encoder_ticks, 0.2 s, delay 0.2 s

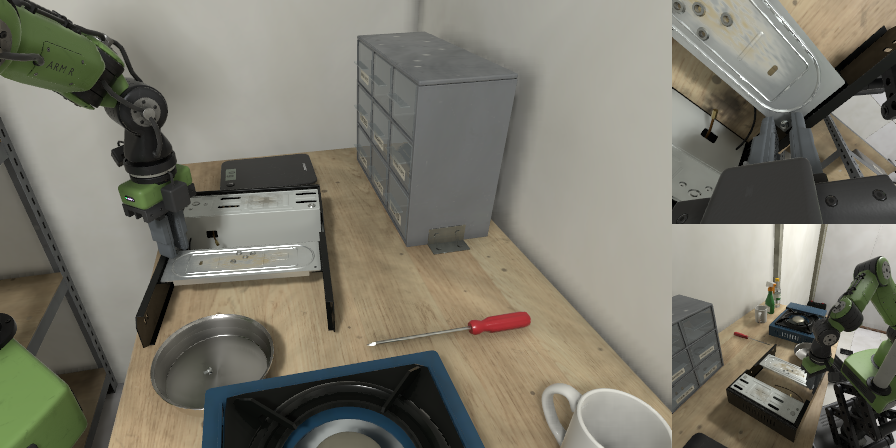R joints -65 41 48 100 41 41 70, 18 413 935, 0 0 -100, 10 -100 0, 16. Torso joints 193. Camera 563 84 1335, -48 69 -54, 83 56 -2
1307,2518,2599,3189,2520,2517,2841,16,193

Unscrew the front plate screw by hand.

1337,2544,2671,3187,2588,2499,3327,16,193
